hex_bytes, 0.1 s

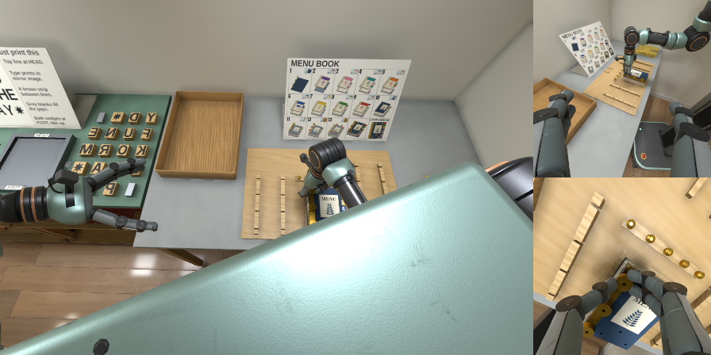R 151 742 315, 0 100 0, 82 0 57, 13, tips 0 -15 145, 12 15 146, -12 16 146. L -255 461 189, 81 50 32, 37 0 -93, 126, tips 0 75 145, 12 -74 147, -12 -74 147. Base. Camera 816, 0 90 44, 100 0 0

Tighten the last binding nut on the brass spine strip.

80D8018007FA801AAFFFF800800800800800800800800800800800800800800800000800800800800800800800800800800800800
